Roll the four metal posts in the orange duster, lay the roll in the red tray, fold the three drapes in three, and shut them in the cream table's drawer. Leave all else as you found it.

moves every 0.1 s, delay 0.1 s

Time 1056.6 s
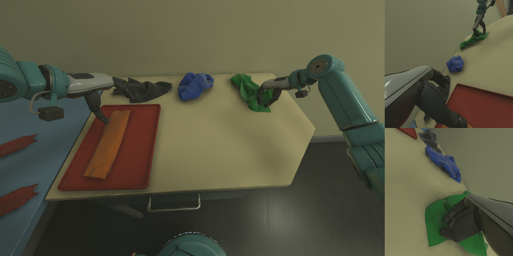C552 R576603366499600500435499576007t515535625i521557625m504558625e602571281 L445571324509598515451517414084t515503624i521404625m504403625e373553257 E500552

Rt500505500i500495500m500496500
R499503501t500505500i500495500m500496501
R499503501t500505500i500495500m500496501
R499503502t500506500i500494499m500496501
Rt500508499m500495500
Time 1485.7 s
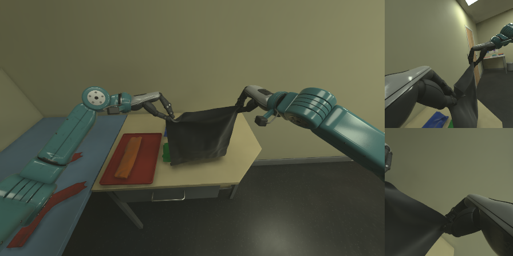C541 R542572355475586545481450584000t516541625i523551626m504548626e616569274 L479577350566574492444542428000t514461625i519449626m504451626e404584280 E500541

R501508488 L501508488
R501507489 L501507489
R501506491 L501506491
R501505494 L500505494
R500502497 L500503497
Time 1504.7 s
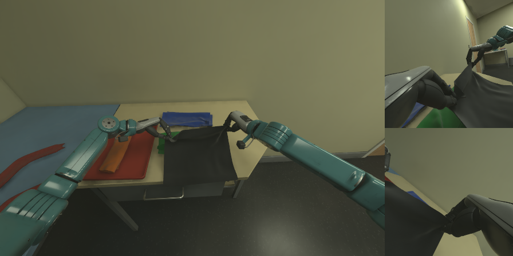C541 R536601365471585543479450584000t516541625i523551626m504548626e608580273 L474606356567574493445543428000t514461625i519449626m504451626e410591275 E500541

hold
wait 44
R500501498 L500501498
R500503496 L500502497
R500505493 L500504495
R501507491 L499506494
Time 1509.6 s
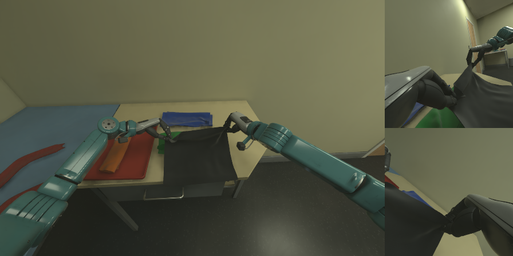C541 R536602363471585543479450584000t516541625i523551626m504548626e608581272 L474607354567574493445543428000t514461625i519449626m504451626e410592274 E500541

R501508490 L499506493
R501508490 L500505493
R500508491 L500506493
R501508492 L500506494
R500509492 L500508494
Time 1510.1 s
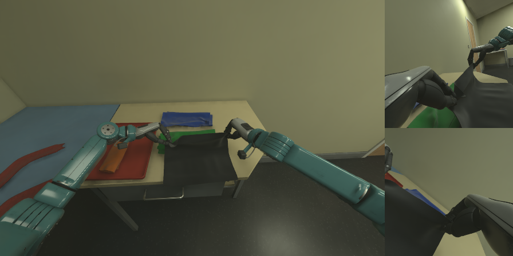C541 R537606358471585543479450584000t516541625i523551626m504548626e610583267 L474610351567574493445543428000t514461625i519449626m504451626e409594271 E500541

R500510493 L501509495
R500510493 L501508495
R501509492 L501507494
R501507490 L501506492
R501506489 L501505491
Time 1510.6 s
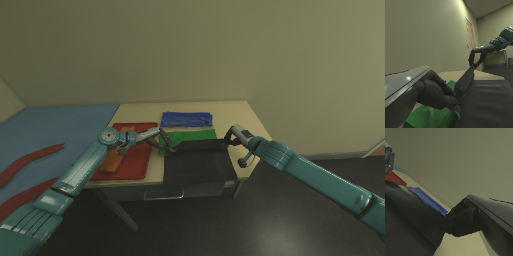C541 R537611354471585543479450584000t516541625i523551626m504548626e611586263 L474614348567574493445543428000t514461625i519449626m504451626e408596267 E500541

R501506489 L500505490
R501506489 L500504490
R501505489e505499493 L501504490
R501505489 L501504490
R501505489 L501504490
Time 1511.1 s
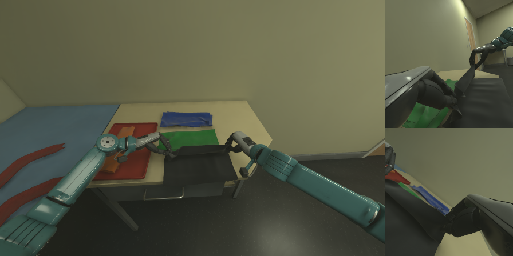C541 R538614348471585544479450584000t516541625i523551626m504548626e613587259 L475617342567574493445543428000t514461625i519449626m504451626e406599263 E500541

R502506489 L501504491
R501506490 L501504491499501500500
R501506490 L500505490
R501506489 L500505490
R501507489 L501506491
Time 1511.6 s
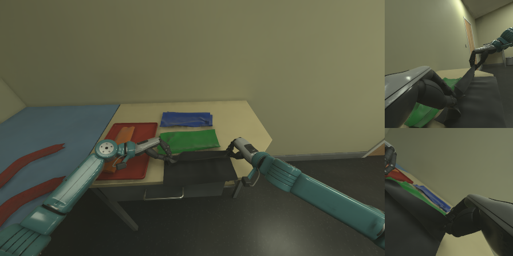C541 R538617341471585544479450584000t516541625i523551626m504548626e614588254 L475619337567574492445542428000t514461625i519449626m504451626e405600259 E500541

R501507490 L501505491
R501506490 L501505491
R500506489 L500505491
R500506489 L501505490
R501507490 L501506490
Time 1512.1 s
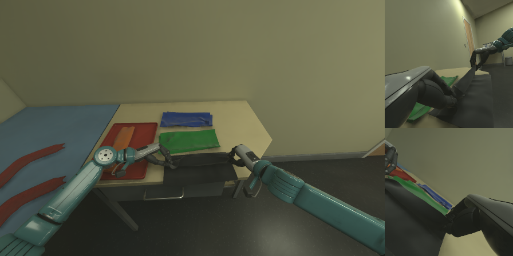C541 R539621336471585544479450584000t516541625i523551626m504548626e615590249 L476622332567574492445542428000t514461625i519449626m504451626e404602254 E500541

R501507490 L501505491
R501507490 L501505491
R501507490 L501504492e495500493
R501506492 L501503493
R501504494 L501502495
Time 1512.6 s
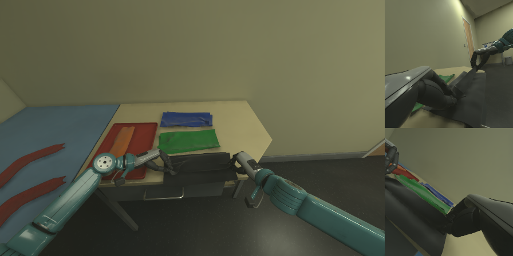C541 R539624331471585543479450584000t516541625i523551626m504548626e616591245 L476624327567574492445542428000t514461625i519449626m504451626e402602250 E500541

L500502497
R500501499
hold
hold
hold
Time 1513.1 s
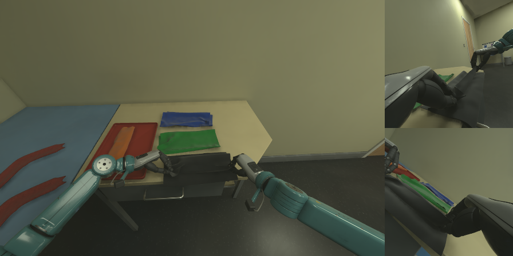C541 R540625330471585544479450584000t516541625i523551626m504548626e616591244 L476625327567574492445542428000t514461625i519449626m504451626e402603250 E500541

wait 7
Rt501519493i497489495m500495497 Lt503480492i501512495m501506496
Rt500506497i498499498m500504499 Lt502492496i502498499m500497498
R500500499t500493499i499510500m500512499 L500500499501499500500t501506499i502490500m500487500
R500500498t500488500i500515501m500512499 L500500498t500510499i500485501m500487500
R500499498t500486500i500512499m500515500 L500499498t500513500i500488499m500487500
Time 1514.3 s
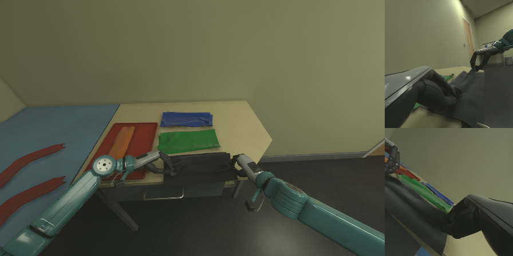C541 R540625330471585543479450584006t516537624i521559626m504557624e616591244 L476625327567574493445543428007t515464624i521441626m504441626e401603249 E500541

R500499498500499500500t500492500i500506499m500509501 L499499498500500501500t500508500i500494499m500494499
R500500498t500497500i500500499m500504501 L499500497t500503500i500499499
R500500497 L499500496i500501500
R500500495 L499500495
R499500493 L499500494
